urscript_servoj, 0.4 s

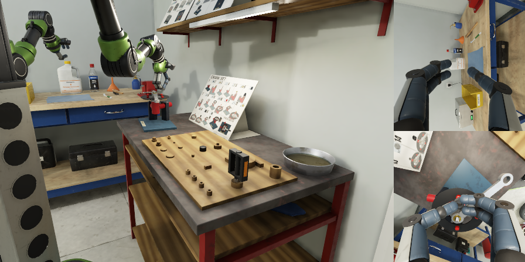R joints -10 18 90 -14 -67 -162, 648 -151 1054, 6 -3 -100, -99 14 -6, 4, tips 0 -11 130, 12 9 131, -12 11 131. L joints 20 8 124 0 -99 0, 611 413 1241, 89 33 -30, -29 -10 -95, 30, tips 0 24 145, 12 -23 146, -12 -23 146. Torso joints 802. Base. Camera -504 -705 1223, 91 29 -30, 31 -95 1
servoj([-0.1764, 0.3180, 1.5784, -0.2527, -1.1747, -2.8271]) # right
rq_move(247) # right
set_thumb([0.000, -0.011, 0.130]) # right
set_index([0.012, 0.009, 0.131]) # right
set_middle([-0.012, 0.011, 0.131]) # right
servoj([0.3478, 0.1379, 2.1609, -0.0036, -1.7329, -0.0020]) # left
rq_move(195) # left
set_thumb([0.000, 0.024, 0.145]) # left
set_index([0.012, -0.023, 0.146]) # left
set_middle([-0.012, -0.023, 0.146]) # left
set_torso([0.802])
set_base([0.000, 0.000, 0.0000])

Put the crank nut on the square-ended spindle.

servoj([-0.2816, 0.3909, 1.4764, -0.2611, -1.1464, -2.8049]) # right
rq_move(255) # right
set_thumb([0.000, -0.005, 0.126]) # right
set_index([0.012, 0.007, 0.130]) # right
set_middle([-0.012, 0.006, 0.129]) # right
servoj([0.3478, 0.1372, 2.1626, -0.0031, -1.7335, -0.0024]) # left
rq_move(194) # left
set_base([0.000, 0.000, -0.0001])
